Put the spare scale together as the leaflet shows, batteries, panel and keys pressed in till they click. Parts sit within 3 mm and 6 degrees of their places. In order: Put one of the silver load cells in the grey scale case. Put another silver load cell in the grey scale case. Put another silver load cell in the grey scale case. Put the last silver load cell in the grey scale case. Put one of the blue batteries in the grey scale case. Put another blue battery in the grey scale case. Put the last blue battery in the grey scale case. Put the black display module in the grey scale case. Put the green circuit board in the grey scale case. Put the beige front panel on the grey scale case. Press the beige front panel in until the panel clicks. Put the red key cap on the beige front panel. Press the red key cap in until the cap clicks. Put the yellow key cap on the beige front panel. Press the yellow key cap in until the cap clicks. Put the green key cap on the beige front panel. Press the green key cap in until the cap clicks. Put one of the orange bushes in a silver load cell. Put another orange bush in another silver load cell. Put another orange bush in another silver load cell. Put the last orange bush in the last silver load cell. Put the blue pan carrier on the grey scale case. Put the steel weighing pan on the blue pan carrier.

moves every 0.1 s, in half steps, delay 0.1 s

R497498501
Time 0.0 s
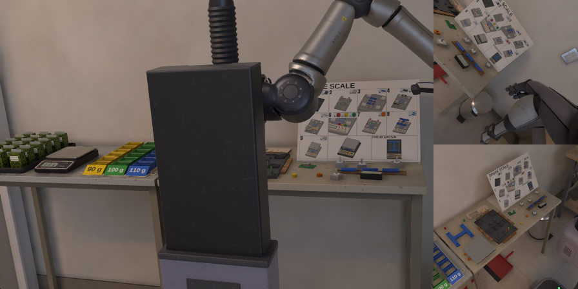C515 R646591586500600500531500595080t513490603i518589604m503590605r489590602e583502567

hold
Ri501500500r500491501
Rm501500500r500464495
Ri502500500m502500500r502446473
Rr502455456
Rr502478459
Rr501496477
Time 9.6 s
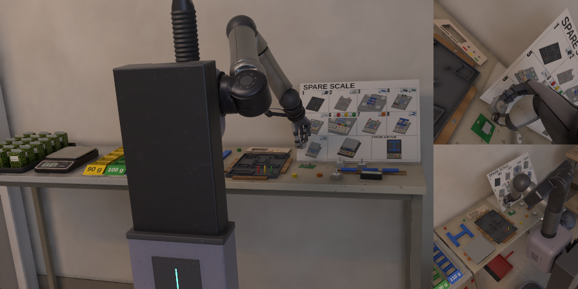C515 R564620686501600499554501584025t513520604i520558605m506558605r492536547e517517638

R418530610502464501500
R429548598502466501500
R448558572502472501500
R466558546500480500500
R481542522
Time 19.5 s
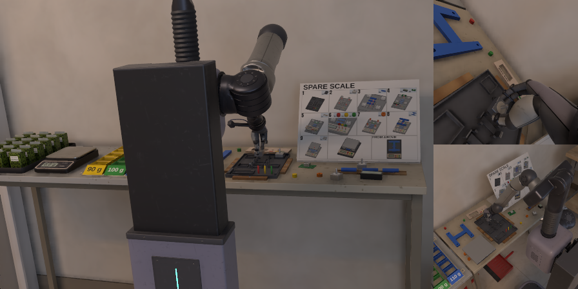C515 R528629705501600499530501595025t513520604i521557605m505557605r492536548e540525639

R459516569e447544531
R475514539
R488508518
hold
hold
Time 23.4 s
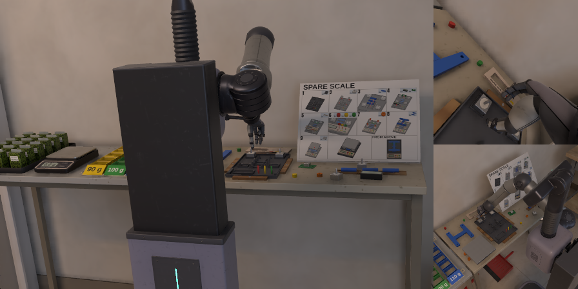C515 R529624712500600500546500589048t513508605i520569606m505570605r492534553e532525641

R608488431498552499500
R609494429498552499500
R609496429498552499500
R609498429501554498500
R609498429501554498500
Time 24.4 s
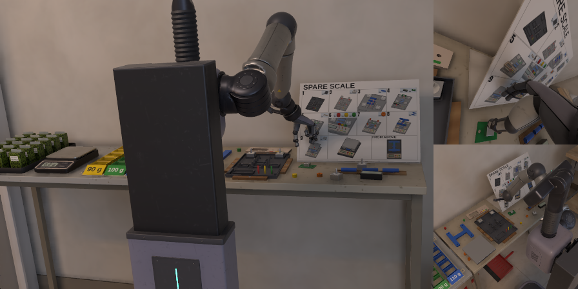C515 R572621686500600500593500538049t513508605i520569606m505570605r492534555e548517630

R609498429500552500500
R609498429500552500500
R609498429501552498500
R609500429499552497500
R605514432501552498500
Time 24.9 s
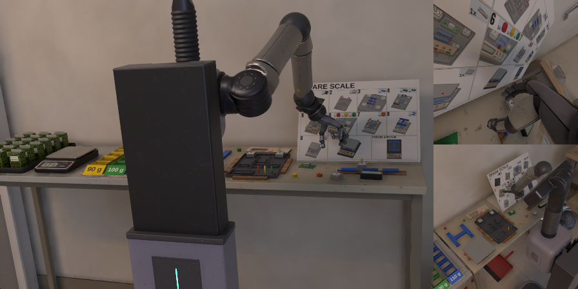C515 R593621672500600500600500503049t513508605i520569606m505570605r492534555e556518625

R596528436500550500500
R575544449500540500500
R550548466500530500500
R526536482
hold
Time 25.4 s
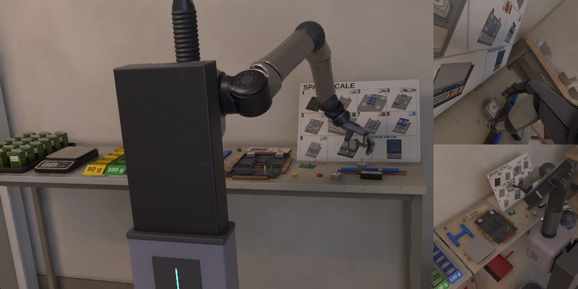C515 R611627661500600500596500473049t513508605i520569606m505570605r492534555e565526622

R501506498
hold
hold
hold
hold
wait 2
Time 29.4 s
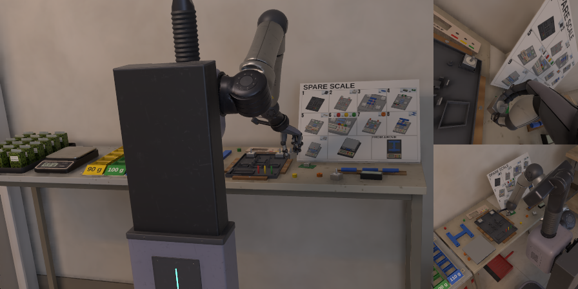C515 R554626677501600499582500558025t513520604i520557605m506558605r492536547e540515632

R386500534500450500500
R384500533499450502500
R384500533499450502500
R385500531499450502500
R388504531500450500500
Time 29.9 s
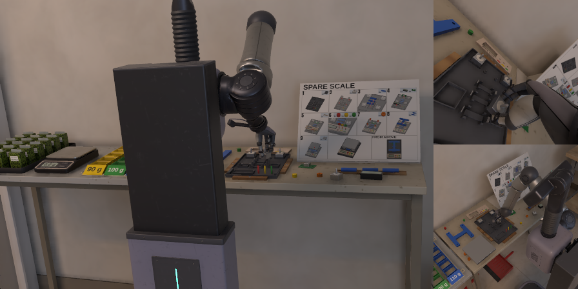C515 R532627684500600499558500581025t513520604i520557605m506558605r492536547e532515635

R394512529500452500500
R414524524502458501500
R439534517502468501500
R466528509
hold
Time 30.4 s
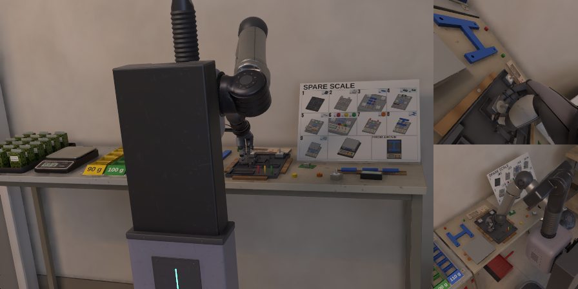C515 R514631689500600500533500595025t513520604i520557605m506558605r492536547e526519639

R493506501
hold
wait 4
R501498498
hold
hold
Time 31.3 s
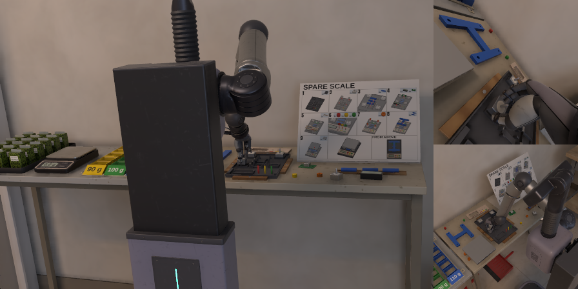C515 R513632689500600500531500595025t513520604i520557605m506558605r492536547e526521640

R500500500
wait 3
R504498497500502500500
R508498498500506500500
R508500498
R505504498
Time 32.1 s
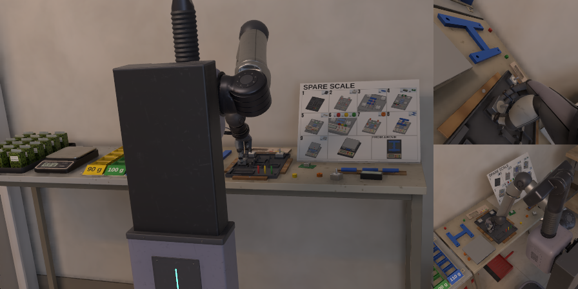C515 R514632689500600500532500595025t513520604i520557605m506558605r492536547e527521640

R503508499
R500510500
R498510499
R498508499
hold
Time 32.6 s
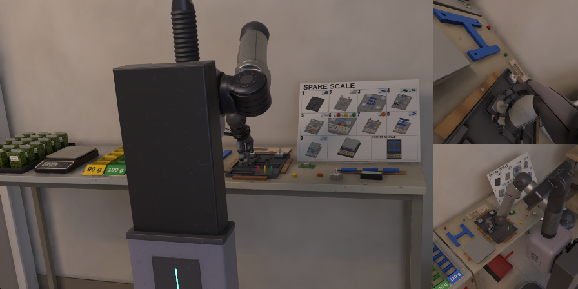C515 R515634689500600500533500594025t513520604i520557605m506558605r492536547e527523641

R500502500
hold
hold
R498502499t501511498i499494499m499494498
Rt500504499i500498499m500498499
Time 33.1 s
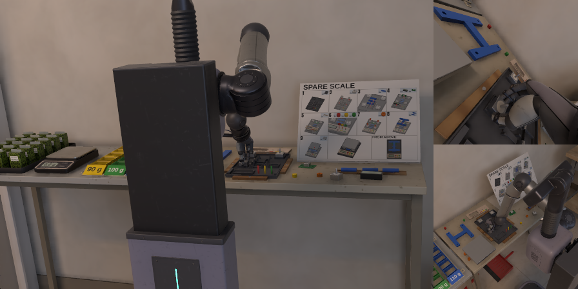C515 R515635689500600500533500594025t513520604i520557605m506558605r492536547e527523641

Rt500499500i500501500m500501500
Rt500498500i500502500m500502500
R500492500t500497500i500504500m500504500
R502480496t500496500i500505500m500505500
R517466486500502500500t500490500i500511500m500512500r500499504
R536460472500506500500t500492500m500509500
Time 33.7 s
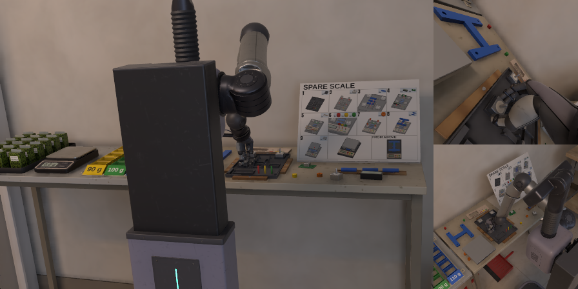C515 R515634689500600500533500594032t513516605i520561605m506561605r492536547e527523641

R565468451500512500500r500499504
R590480435500516500500t499498500r500499505
R607490424500518500500
R613496417500520500500r500499504
R613498416500520500500e597490446
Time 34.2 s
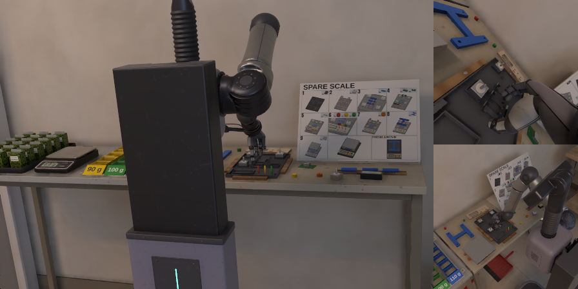C515 R527629680500600500540500592049t513508605i520570606m506570605r492534553e537517635

R614498414498520499500e596494440
R614498414498520499500
R614498414498520499500
R614500414500520500500
R614500414500520500500
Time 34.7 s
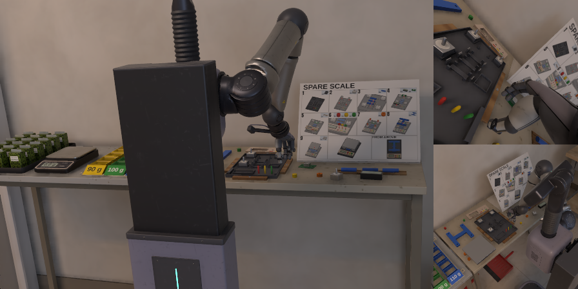C515 R550628664500600500552500586049t512508605i520570606m506570605r492534555e555515623

R614500414500520500500
R613498416500520500500
R610498418498520499500
R603500423498518499500
R584504436498516499500
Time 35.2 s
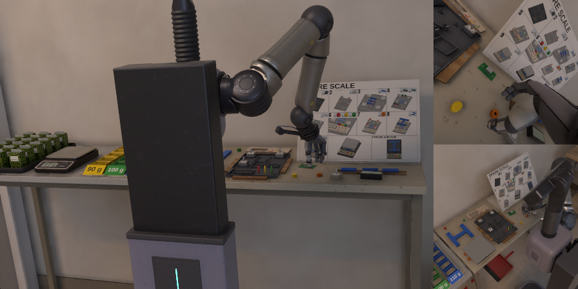C515 R573628648500600500563500578049t512508605i520570606m506570605r492534555e569514605

R563506450500512500500
R538506471
R519502485
R506500494499502497500
hold
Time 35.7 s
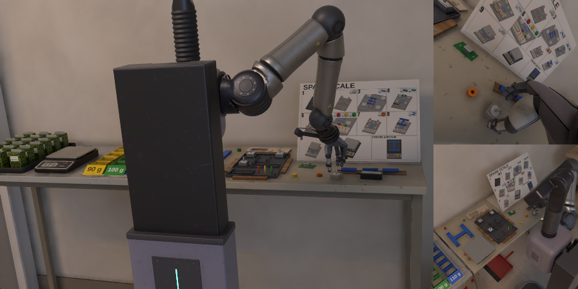C515 R586629638499600500569500573049t512508605i520570606m506570605r492534555e573515596

hold
hold
R502516501500500500500t500504500i500496500m500496500
R503532499t500512500i500488500m500488500e525536495
R504538497e528542495
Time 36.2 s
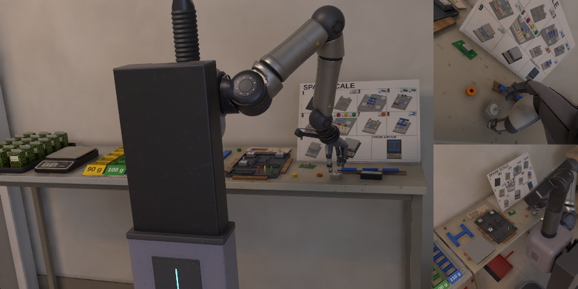C515 R586630638500600500569500572049t512508605i520570606m506570605r492534555e573516597

R501534498t500511500i500489500m500490500e522536496
R500522500t500504500e514524499
R497514501t500500499i499499500m499500500e509516500
Rt501506498i499497499m499498499e506508501
Rt501512497i499495498m500496498r500500498
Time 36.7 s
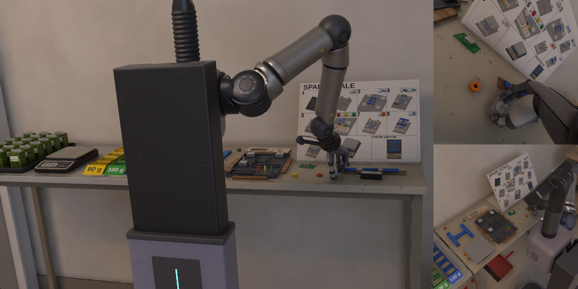C515 R587636638500600500569500572028t512518605i520558606m506558605r492534555e577522596

Rt501515497i499493498m500494498
R497496501r500500497
R492482507500496500500i499492498m500494498
R482466517500494500500r500500498
R455464542500486500500r500500498
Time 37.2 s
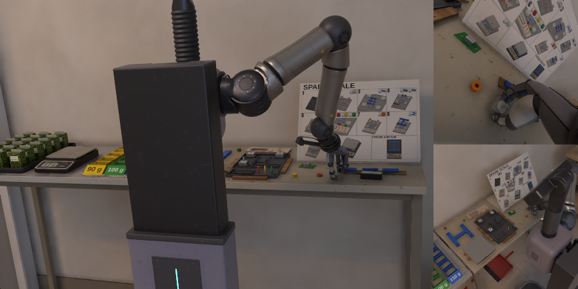C515 R586636638500600500569500573025t512520604i520558605m505558605r492534552e577522596

R429472564500480500500r500500498
R405484583500476500500
R395492594500472500500r500500498
R390496600500472500500
R387498600500470500500
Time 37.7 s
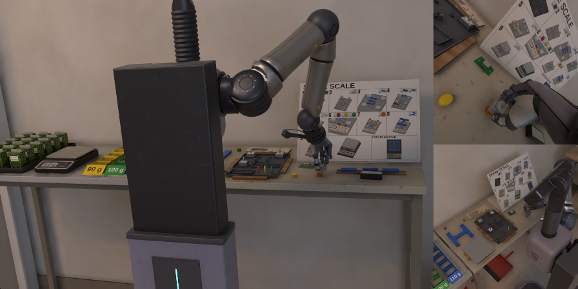C515 R574631650500600500559500581025t512520604i520558605m506558605r492534550e570517607

R385500599500470500500r500501498
R386500598500470500500
R392500596502472501500
R399500591502474501500
R415502574501478503500m499493498r500501499e447514549
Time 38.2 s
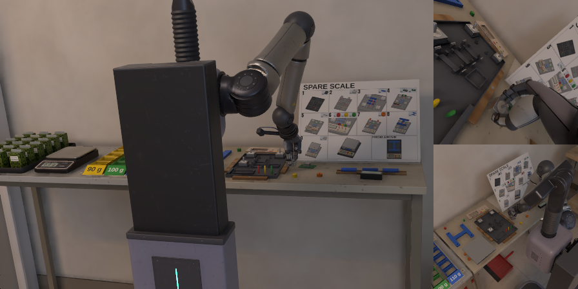C515 R553631670501600500542500591025t512520604i520558605m506558605r492535547e557518624

R433506557499482502500e460514537
R459504535500488500500
R477502517
R490500506
hold
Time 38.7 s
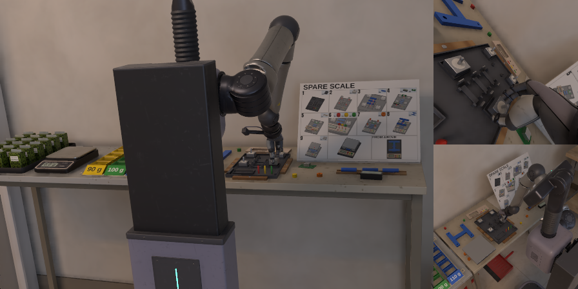C515 R540632681500600499531500595025t512520604i520558605m505558605r492536547e548520632

hold
R503502499
R504506500
R504508500
R501510498500498500500
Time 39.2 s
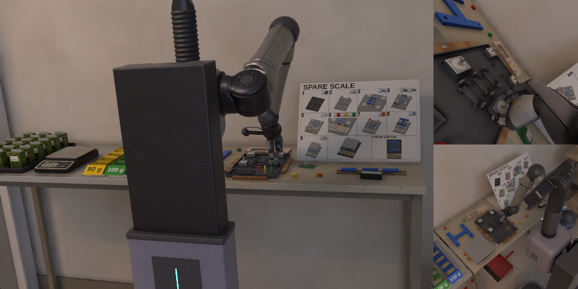C515 R541633681500600500531500595025t512520604i520558605m505558605r492536546e549520632

R498510499
R498508499
hold
R498502499
hold
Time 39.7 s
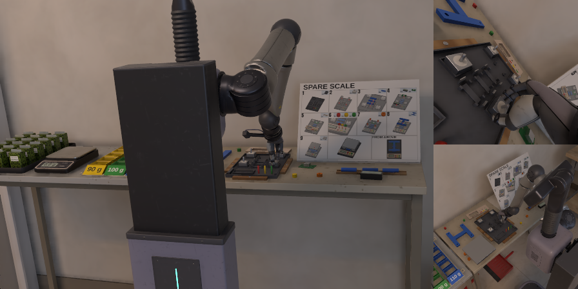C515 R541634681500600500530500595025t512520604i520558605m505558605r492536546e550522633

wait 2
R498500499t500510498i500495499m500495499
R498502499t500504500i500498500m500498500
Rt500499500i500501500m500501500
R498500499t500498500i500502500m500502500
R498492499t500497500i500504500m500504500
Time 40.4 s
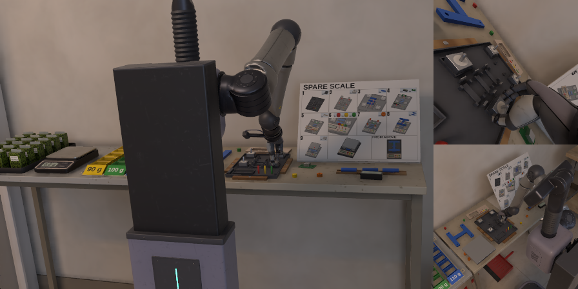C515 R541635681500600500530500595027t512518605i520558605m505558605r492536546e550523633

R502482496t500497500i500505500m500505500
R520476488
R546476475m500503500r500499504
R578482460500502500500r500498505
R603490448t501500500r500498506
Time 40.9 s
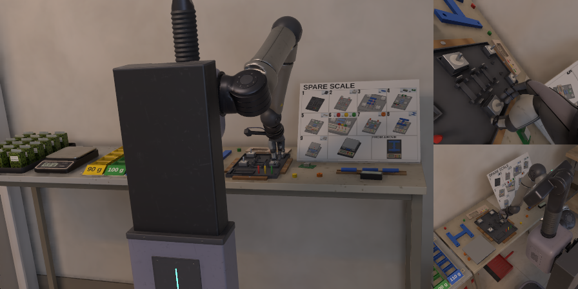C515 R543632679500600500530500595036t512515605i520563605m505563605r492535547e551520630

R616496440r500499505
R621498436r500500504
R625498433500502500500
R625498433
R625498433
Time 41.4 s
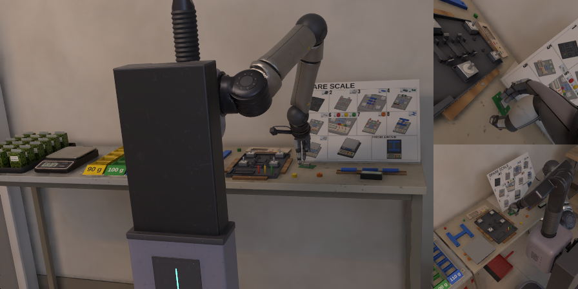C515 R566631669500600500531500595036t513515605i520564605m505564605r492534555e567520615

R625500433
R621500436
R612500440
R591504449
R568506462
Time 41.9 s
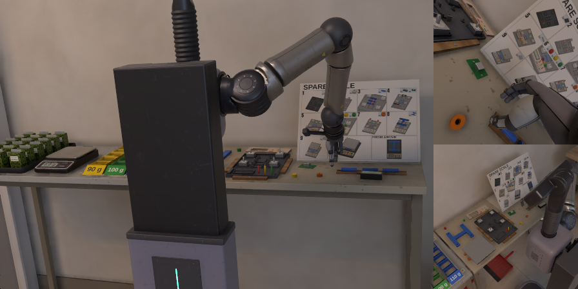C515 R590631656500600500532500595036t513515605i520564605m505564605r492534555e579524595

R542506477
hold
hold
R501500498500502500500
R498500499
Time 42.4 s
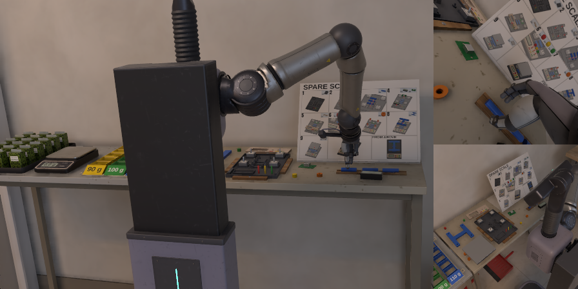C515 R599632651500600500532500595036t513515605i520564605m505564605r492534555e582527588

hold
Rt500505500i500496500m500497501
R498502499t500506500i500495500m500496501
R499506497i500495500m500495500
R499510497t500505500i500495500m500494500
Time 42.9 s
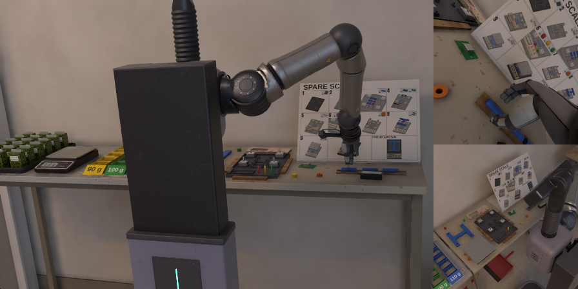C515 R599632651500600500532500595031t513518605i520561605m505562606r492534555e582527588

R498510499t500507499m500496499
R497508501t502521493i499489497m500490496r500500498
R499508502t500507498i499496499m500496499r500500501
R500510500t500496501i500501500m500500501r500500501
R500512500t499489503m500504502
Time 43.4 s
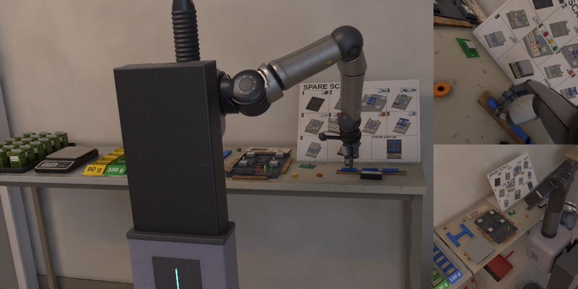C515 R599634651500600500532500595005t514534601i519551604m505552603r492534554e582529588

Rt499491502
hold
Rt500499500
hold
hold
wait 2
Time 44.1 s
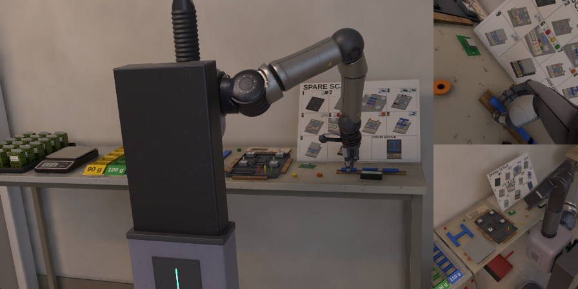C515 R600636651500600500532500595020t513523604i520555605m505556605r492534556e583530588

hold
R496498500
hold
hold
hold
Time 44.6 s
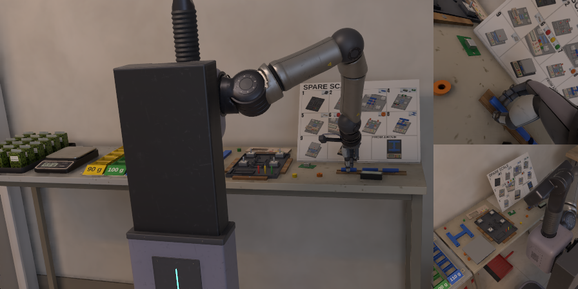C515 R599636651500600500532500595020t513523604i520555605m505556605r492534556e583530588

hold
R500500500t500504500i500496500m500496500
R500502500
Rm500496500
Rt500503500i500498500m500496500
